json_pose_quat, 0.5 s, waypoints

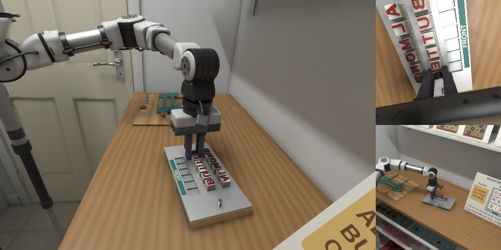R 707 -253 37, 1 0 -100, -100 -4 -1, 17. Base. Camera 571 -640 329, 26 85 -45, 96 -26 5
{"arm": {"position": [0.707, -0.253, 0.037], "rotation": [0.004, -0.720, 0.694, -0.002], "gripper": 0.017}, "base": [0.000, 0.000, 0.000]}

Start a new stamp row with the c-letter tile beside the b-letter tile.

{"arm": {"position": [0.707, -0.253, 0.041], "rotation": [0.003, -0.717, 0.697, -0.001], "gripper": 0.032}}
